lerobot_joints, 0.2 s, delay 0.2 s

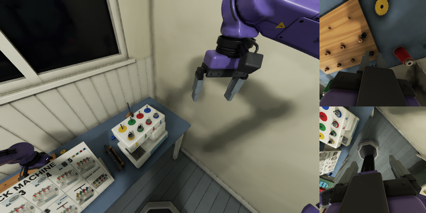R joints 152 41 69 98 7 -134 105, 389 -170 1267, 0 0 -100, 0 -100 0, 94. L joints 145 70 -18 81 -42 -50 2, 359 631 775, 0 0 -100, 18 -98 0, 22. Torso joints 744. Base. Camera 133 -3 1465, 73 -2 -68, -3 -100 0
{"right_j1.pos": 151.8, "right_j2.pos": 41.3, "right_j3.pos": 69.0, "right_j4.pos": 98.0, "right_j5.pos": 7.4, "right_j6.pos": -134.4, "right_j7.pos": 104.8, "right_grip.pos": 100, "left_j1.pos": 145.2, "left_j2.pos": 70.4, "left_j3.pos": -18.1, "left_j4.pos": 81.3, "left_j5.pos": -42.1, "left_j6.pos": -50.2, "left_j7.pos": 2.5, "left_grip.pos": 24, "t1.pos": 744.2, "forward.pos": 0.0, "left.pos": 0.0, "turn_left.pos": 0.0}

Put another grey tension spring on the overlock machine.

{"right_j1.pos": 151.9, "right_j2.pos": 41.2, "right_j3.pos": 68.9, "right_j4.pos": 97.8, "right_j5.pos": 7.6, "right_j6.pos": -134.6, "right_j7.pos": 104.9, "right_grip.pos": 100, "left_j1.pos": 138.6, "left_j2.pos": 73.4, "left_j3.pos": -11.1, "left_j4.pos": 79.2, "left_j5.pos": -45.3, "left_j6.pos": -49.8, "left_j7.pos": 3.0, "left_grip.pos": 24, "t1.pos": 743.1, "forward.pos": 0.0, "left.pos": 0.0, "turn_left.pos": 0.0}
